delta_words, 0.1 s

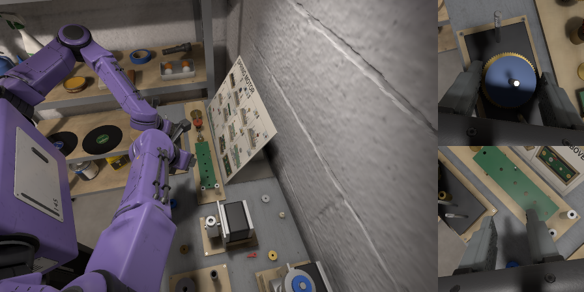R -112 552 371, 20 87 46, 91 0 -41, 36. L -219 652 578, 12 87 49, 97 0 -24, 66. Base. Camera 721, -1 79 61, 100 2 0

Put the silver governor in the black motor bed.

R right 0 L right 3 up 33 away 2 cw 7 B500500500
